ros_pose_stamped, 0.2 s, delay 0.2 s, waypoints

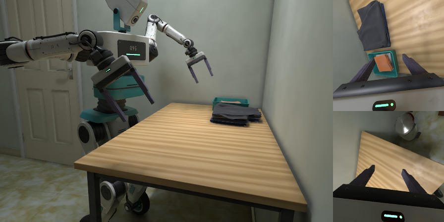R 500 -341 964, 47 30 -83, -70 -45 -56, 100. L 298 533 1011, 46 11 -88, -86 -21 -47, 102. Base. Camera 998 -860 1120, -57 79 -22, 81 59 2
right_pose: {position: {x: 0.5004, y: -0.3411, z: 0.9642}, orientation: {x: -0.839, y: 0.458, z: -0.144, w: 0.255}}
right_gripper: {position: 0.1005}
left_pose: {position: {x: 0.2985, y: 0.5330, z: 1.0112}, orientation: {x: -0.763, y: 0.599, z: -0.150, w: 0.192}}
left_gripper: {position: 0.1021}
base: {forward: 0.0000, left: 0.0000, turn_left: 0.000}

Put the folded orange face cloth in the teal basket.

finished: true
